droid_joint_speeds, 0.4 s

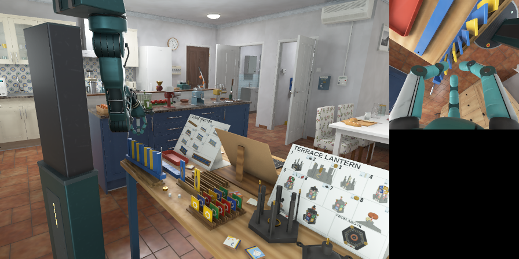R joints -49 15 107 -31 -94 -136, 388 269 227, 0 0 -100, -100 9 0, 26, tips 0 -21 153, 18 10 152, -18 10 152. Torso joints 837. Base. Camera -419 -825 589, 75 62 -25, 64 -77 2

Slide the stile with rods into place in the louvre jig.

[0.37, -0.39, 0.53, -0.09, -0.22, 0.08, 0.82, 0.000, 0.000, 0.000, 0.000, 0.000, 0.000, 0.000, 0.000, 0.000, 0.000, 0.000, 0.000, 0.000]
